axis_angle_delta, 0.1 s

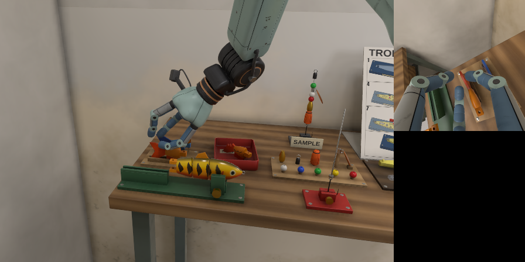R 600 -142 924, 54 46 -71, -14 -78 -61, 24, tips 0 -20 146, 17 10 147, -17 10 146. Base. Camera 31 216 1207, 71 -59 -37, -63 -77 2

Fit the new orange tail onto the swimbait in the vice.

position: 0.1 0.0 -1.9; rotation: 0.00 0.00 1.00 0.5; gripper: 2.4; thumb: 0.0 0.0 0.0; index: 0.0 0.0 0.0; middle: 0.1 -0.1 0.0
